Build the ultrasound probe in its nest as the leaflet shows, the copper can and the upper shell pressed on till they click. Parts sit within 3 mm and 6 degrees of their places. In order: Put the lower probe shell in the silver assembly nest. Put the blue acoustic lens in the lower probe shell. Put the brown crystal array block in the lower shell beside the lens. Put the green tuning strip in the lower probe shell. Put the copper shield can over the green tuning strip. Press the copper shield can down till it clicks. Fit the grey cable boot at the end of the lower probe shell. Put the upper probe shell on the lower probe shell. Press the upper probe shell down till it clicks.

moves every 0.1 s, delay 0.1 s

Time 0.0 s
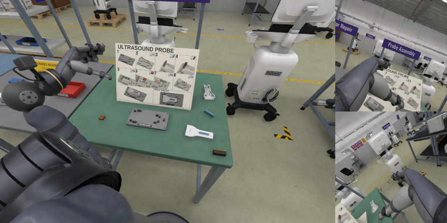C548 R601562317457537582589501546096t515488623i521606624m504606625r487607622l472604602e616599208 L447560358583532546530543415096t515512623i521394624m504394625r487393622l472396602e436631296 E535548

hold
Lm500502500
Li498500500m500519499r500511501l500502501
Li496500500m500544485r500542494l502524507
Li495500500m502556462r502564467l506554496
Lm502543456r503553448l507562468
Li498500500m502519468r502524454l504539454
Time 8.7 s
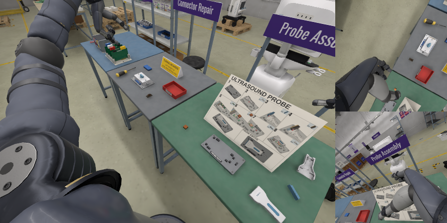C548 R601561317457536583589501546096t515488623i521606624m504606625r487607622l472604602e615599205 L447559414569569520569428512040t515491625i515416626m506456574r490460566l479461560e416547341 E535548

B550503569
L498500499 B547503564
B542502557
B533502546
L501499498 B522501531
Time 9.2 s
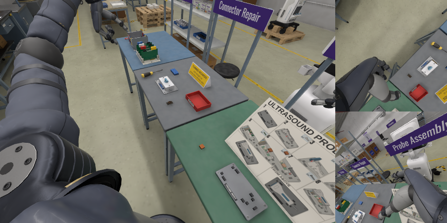C548 R600562317457537582589501546096t515488623i521606624m504606625r487607622l472604602e615599204 L446560414569570520569428512040t515491625i515416626m506456574r490460566l479461560e416547339 E535548

B510501514
R500498494 L501497496501500500500
L501496495
hold
hold
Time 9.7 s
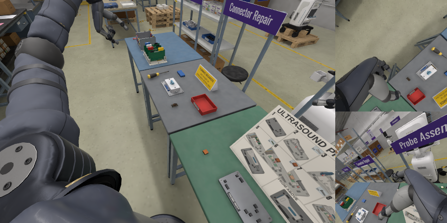C548 R601561317457536583589501546096t515488623i521606624m504606625r487607622l472604602e616599209 L447559414569569520569428511040t515491625i515416626m506456574r490460566l479461560e415547340 E535548

hold
hold
hold
hold
hold
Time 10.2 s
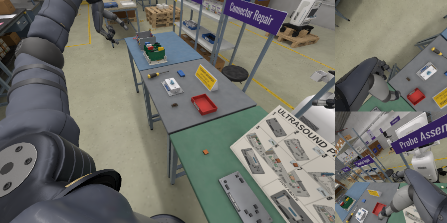C548 R601562317457537582589501546096t515488623i521606624m504606625r487607622l472604602e616599208 L447560414569569520569428512040t515491625i515416626m506456574r490460566l479461560e415547339 E535548

E499500
E486503
E460509
E426516
E394523
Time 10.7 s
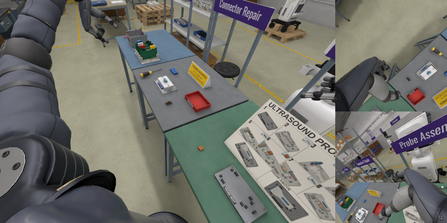C549 R593561326450537578584501554096t515488623i521606624m504606625r487607622l472604602e618598219 L431559409567569526567428518040t515491625i515416626m506456574r490460566l479461560e406547332 E530549

E370528
E357531
E357531
E371528
E396523
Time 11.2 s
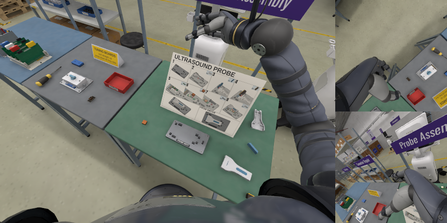C558 R509558367411537528530501595096t515488623i521606624m504606625r487607622l472604602e597595301 L332556327534569563540428557040t515491625i515416626m506456574r490460566l479461560e362544251 E490557

E431515
hold
hold
hold
hold
